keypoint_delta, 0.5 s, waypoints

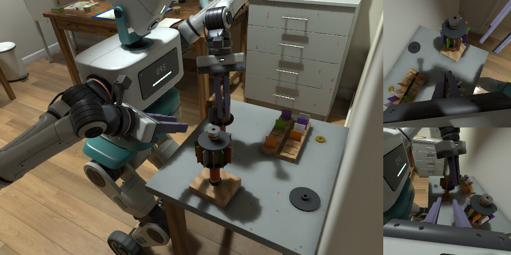R -71 468 620, 60 54 59, 70 0 -71, 36. L 58 495 695, 2 91 -42, -100 0 -5, 8. Base. Camera 652, -4 61 79, 100 7 0

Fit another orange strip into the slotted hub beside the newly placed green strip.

R500499500500502499500502499 L511465498498500497521500506 B500500500
